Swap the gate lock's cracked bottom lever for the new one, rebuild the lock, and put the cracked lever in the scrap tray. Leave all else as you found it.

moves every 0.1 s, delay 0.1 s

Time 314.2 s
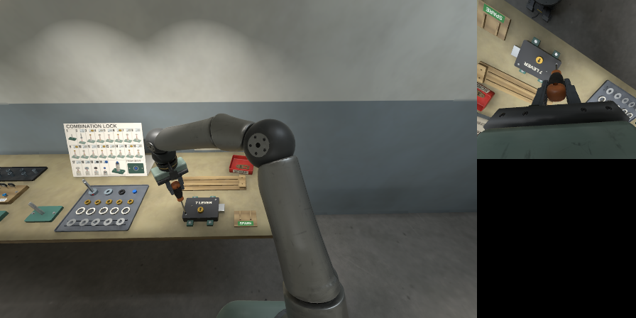C541 R442637362502600498427500431031e517552321

R500500499500442500500
R500500498500442500500e510510512
R501500498500441500500
R501500499499442500500
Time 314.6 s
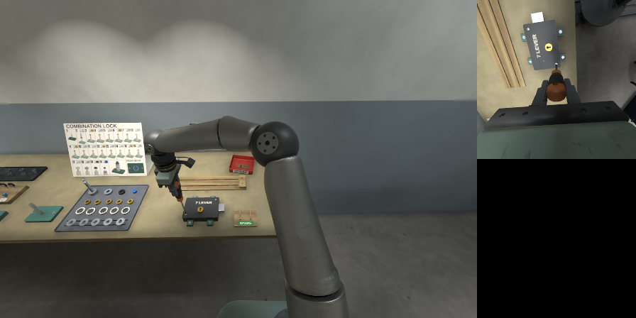C541 R441637361502600500508500400031e521557327

R501500499499442500500
R500501499500441500500e511514512
R501500499500441500500
R501500500500442500500
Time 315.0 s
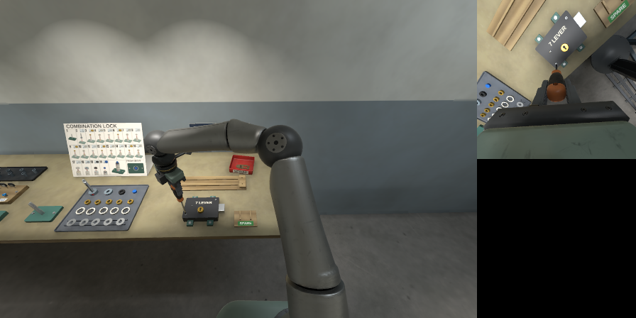C541 R442637361502600501583500444031e525562332

R502500500500441500500e510516512
R502500500500441500500
R501500501499442500500
R500500501499442500500e506518511
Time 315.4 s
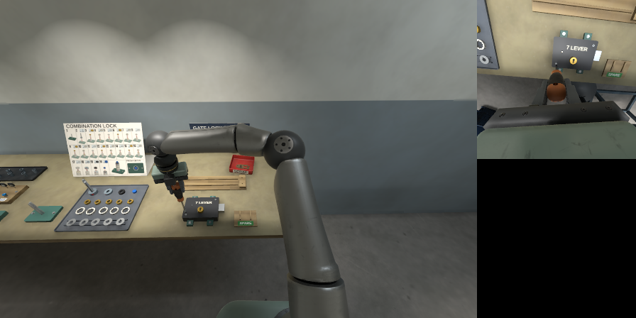C541 R443637361500600502595499530031e529568336

R501501502500444500500
R501506501500457500500
R500509500500473500500
R500507500500487500500
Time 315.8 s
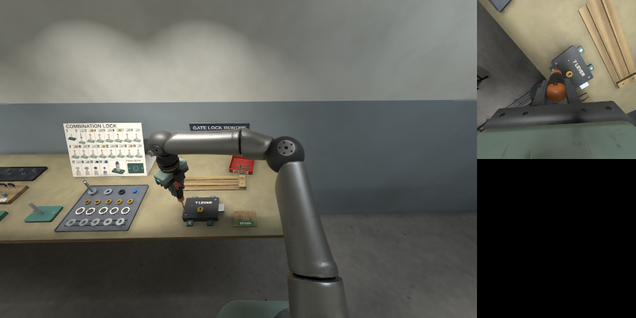C541 R443638361499600501546500589031e532575340

R500505500500496500500
hold
hold
R500505500499525500500e499498499
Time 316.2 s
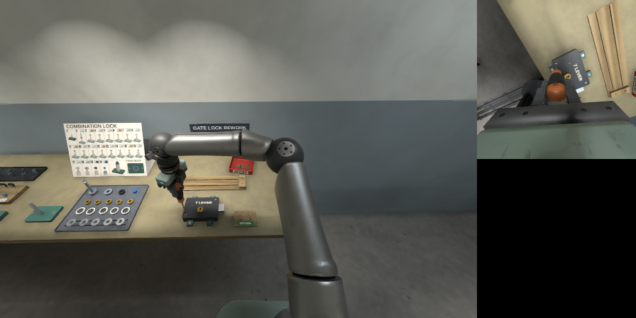C541 R443639361498600501534500594031e532576341

R500505499500550500500e497491495
R499505499500559500500e495486492
R499505499500560500500e493484491
R499505500500561500500e492484490
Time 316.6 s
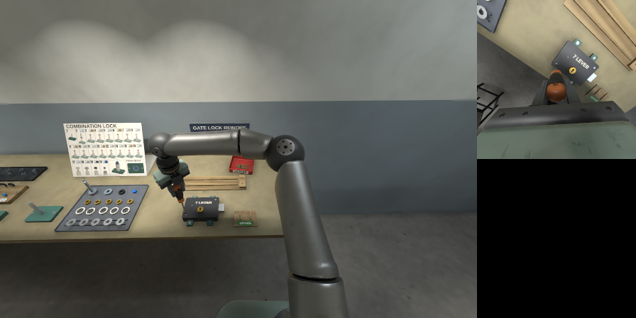C541 R442639361499600502587500550031e530570338

R499505500500561500500e491485490
R499505500500560500500e490486490
R498505500500560499500e488487489
R499505501500560499500e488488489
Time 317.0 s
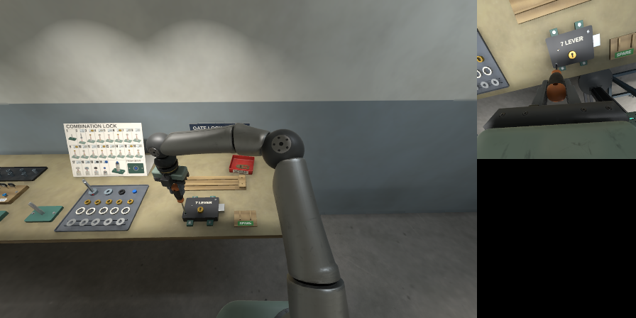C541 R442639361500600502593500464031e526564333

R499505501500561500500e489488489
R500505501500560500500e490489490
R499505501500560499500
R500505501499560499500
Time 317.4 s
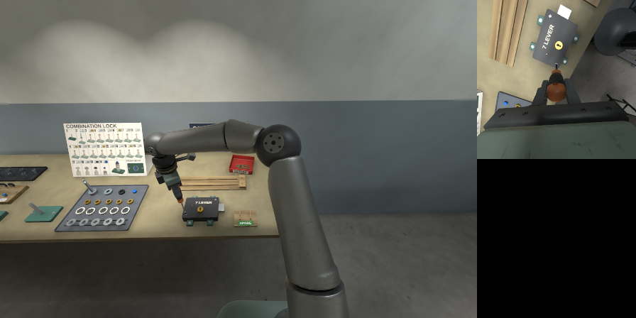C541 R441639361501600501540500408031e523559329

R501505501500560500500
R501505501500561500500e491492490
R501505501499561499500e491494492
R501505501499561500500e490492490
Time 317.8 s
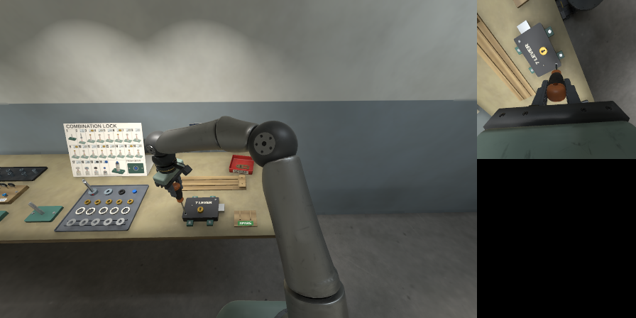C541 R441639362501600500453500411031e518554324

R501505501500561500500e490492489
R501505500500561499500
R501505500499559500500
R502505500499546500500
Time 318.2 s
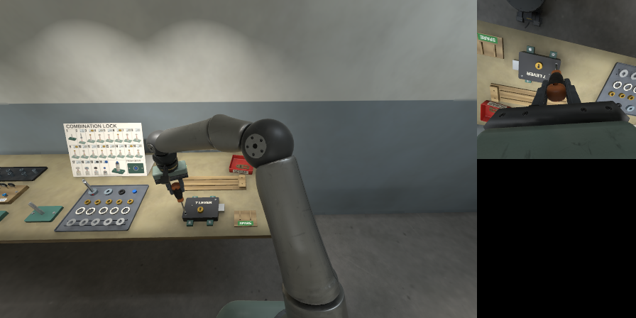C541 R442639362501600499402500480031e514551319

R499500500500493500500
hold
hold
hold
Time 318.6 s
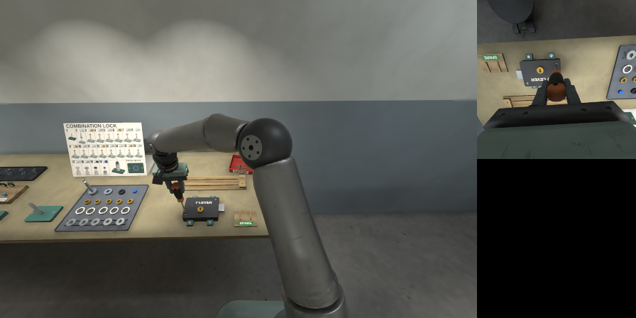C541 R442639362501600498400500494031e513550317

R500500500500500500500
hold
R500495500
R500489500
R500485500
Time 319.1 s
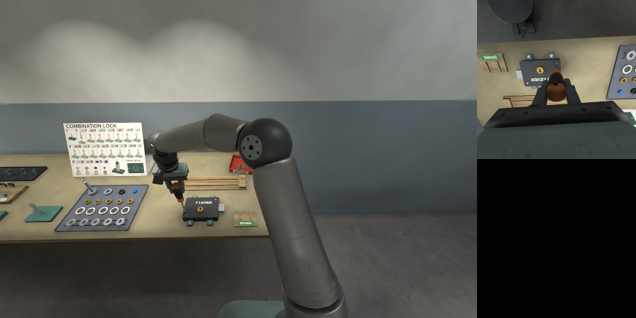C541 R442638362500600498400500494031e514549317

R502487501
R514488503502500500500
R529488506504500500500
R544490509506501501500e530480484
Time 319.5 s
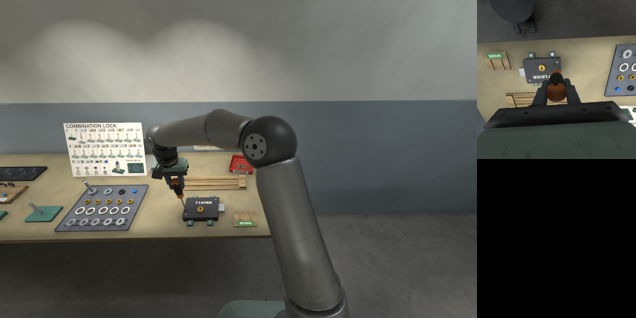C541 R444632362500600500400500494031e516546315

R553495512507501500500e534479481
R558499513507501500500
R558502513508501500500
R559503513508501500500
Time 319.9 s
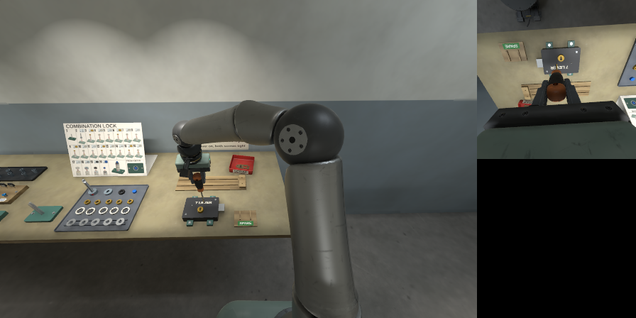C541 R466630367500600510400500495031e529537306

R559502512508501500500
R558503513508502500500
R558504513508502500500
R558504513508501500500
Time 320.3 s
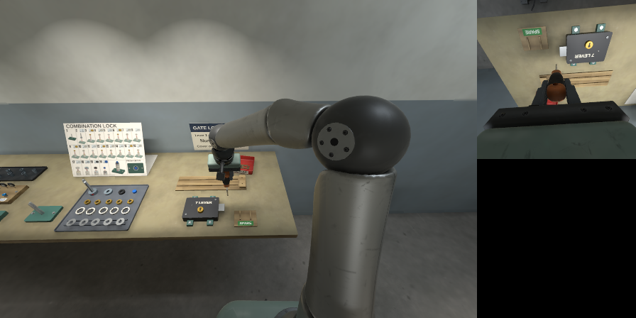C541 R492631373499597522400500498031e538531295

R558504513508501500500
R558504513508501500500
R558505514508501500500e517498492
R558505514508502500500e519500496
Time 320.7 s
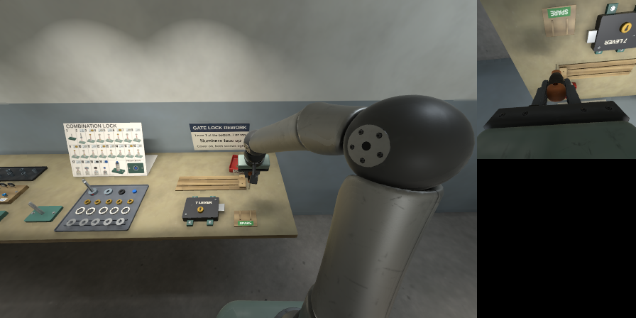C541 R518633379499594534400500499031e545528288

R558506514508502500500
R556508513508501499500
R552511512507501499500
R536520508505501500500
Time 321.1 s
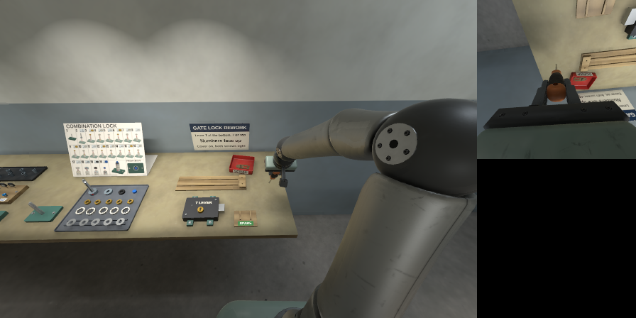C541 R543636385501589545400500501031e553529287

R518530504
R505532502501500500500
R500528501
R499516499
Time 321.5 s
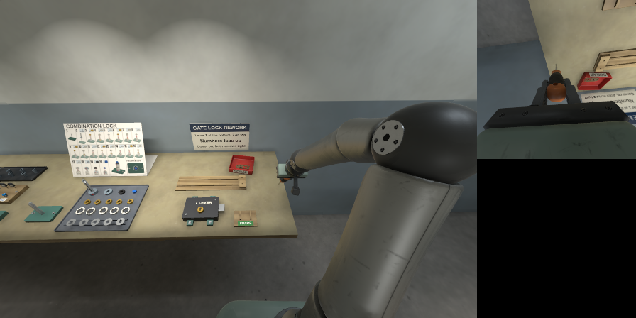C541 R554649387501587550400500502031e556533297

R499505499
hold
hold
R500508490499500500506
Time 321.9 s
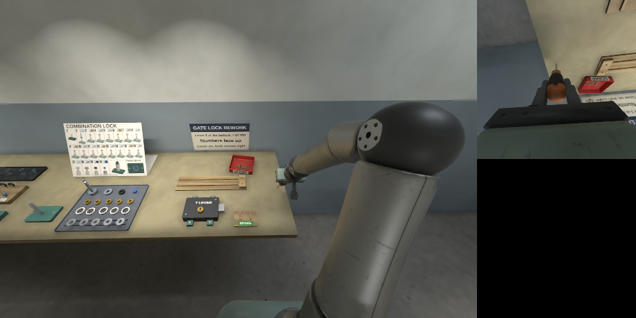C541 R554652387501587550400500502031e555534298

R500517479497500500500
R500523474495500500506
R500527475494500500506
R500529476495500500500
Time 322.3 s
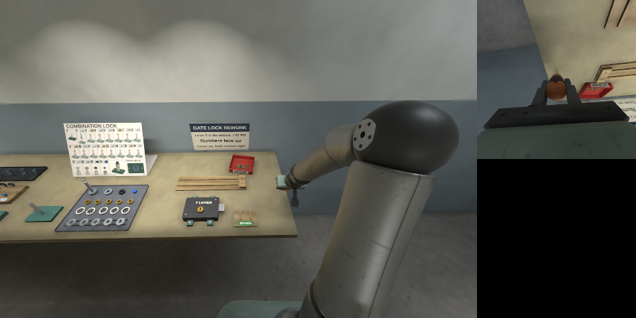C541 R554658380501588547400500502032e553533298

R499530478495500500500
R499532481495500500500
R500532485495500500500
R499529489496500500500
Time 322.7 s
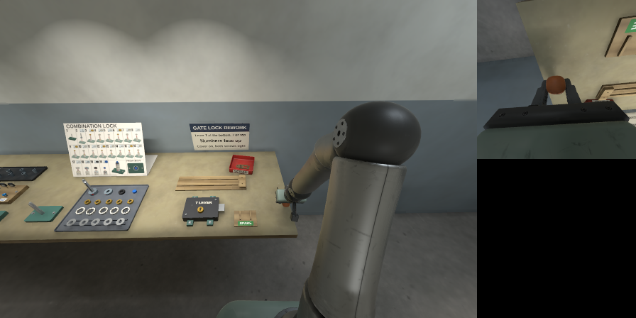C541 R553671370500591541400500502032e549537305

R500526492496500500500
R500522494496500500500
R500519496497500500500
R500511498
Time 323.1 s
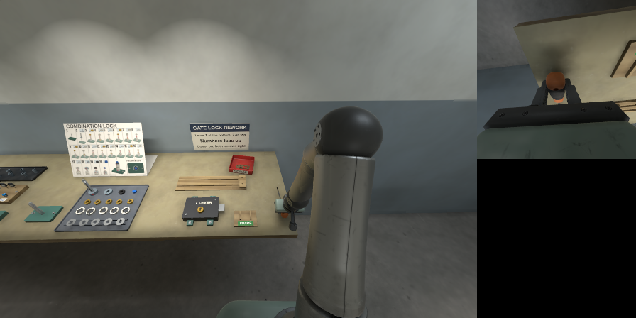C541 R553683366500593536400500502032e547543314

R500503499499500500516
hold
hold
hold
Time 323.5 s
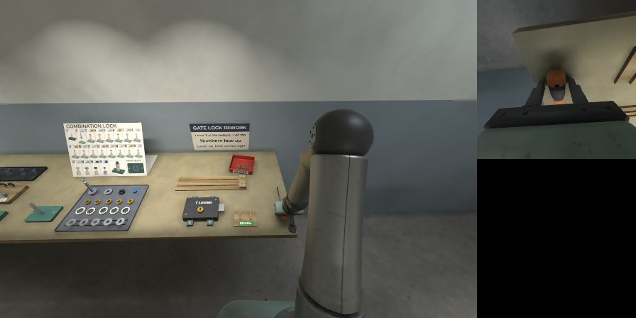C541 R553685366500594534400500502048e546545317

R500500500
hold
hold
R500490496
R500477492
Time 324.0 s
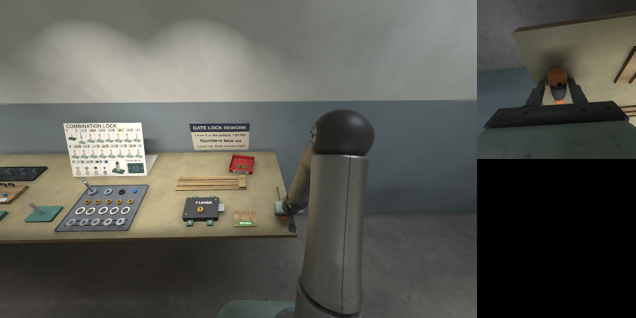C541 R553685366500594534400500502048e547545317

R500465492497500500500
R500458494493500500500
R501453496491500500500e530481457
R501452497490500500500e517485463
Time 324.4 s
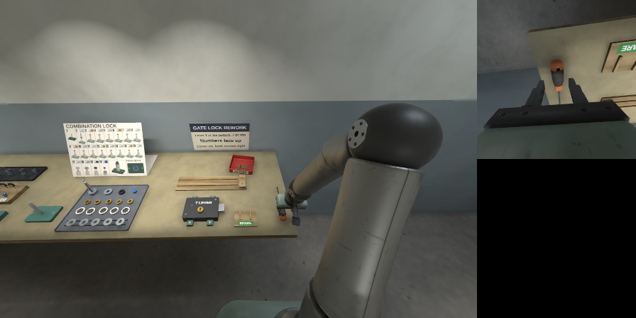C541 R553669363501596528400500502048e555536302

R499459498490500500500e507489473
R499467499492500501500
R499482499495500501500
hold
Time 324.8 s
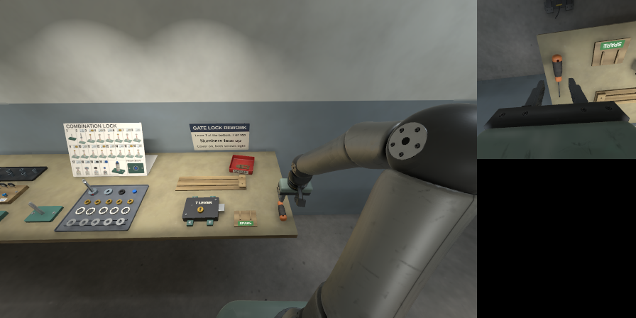C541 R553652362500599515400500502048e559530289

hold
hold
hold
hold
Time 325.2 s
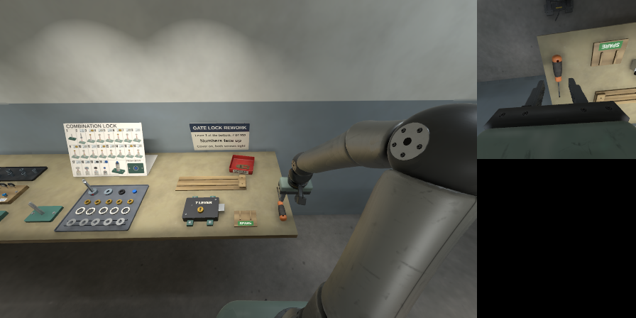C541 R553652362500599515400500502048e559530289

hold
hold
hold
hold
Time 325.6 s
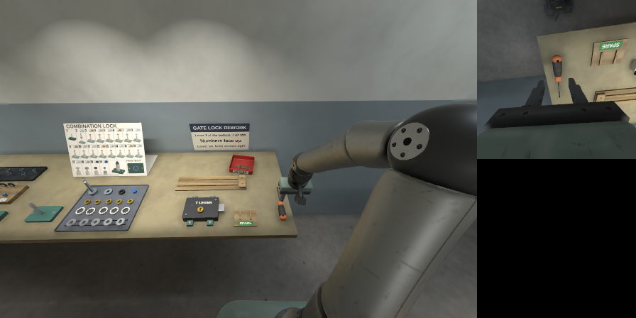C541 R553652362500599515400500502048e559530289

hold
